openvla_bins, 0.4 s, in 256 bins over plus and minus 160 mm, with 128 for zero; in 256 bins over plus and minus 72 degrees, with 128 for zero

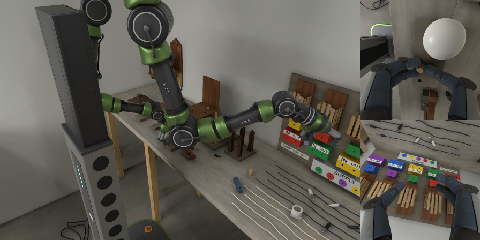R 508 73 964, 55 53 65, -73 -9 68, 63, tips 0 -41 145, 12 39 146, -12 39 146. L -73 134 1555, -3 89 46, 81 -25 53, 7, tips 0 16 129, 12 -8 131, -12 -8 131. Base. Camera 1711, -3 -87 -50

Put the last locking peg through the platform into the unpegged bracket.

128 128 128 128 128 128 128 128 128 128 128 128 128 128 128 128 128 128 128 128 128 128 0 128 124 126 128 127 127 128 128 127 128 128 128
